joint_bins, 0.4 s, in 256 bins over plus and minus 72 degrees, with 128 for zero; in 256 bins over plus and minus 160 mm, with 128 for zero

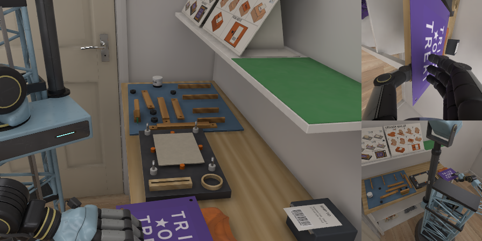R joints 74 106 87 134 -96 45 -9, 593 132 50, 33 75 -57, 24 52 82, 26, tips 0 -26 175, 30 24 178, 0 24 178, -30 24 178. Torso joints 466. Base. Camera 1039 -95 621, -70 55 -45, 60 80 4

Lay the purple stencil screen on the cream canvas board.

125 126 131 128 128 128 133 44 128 128 128 128 128 128 128 128 128 128 128 128 128 128 128 128
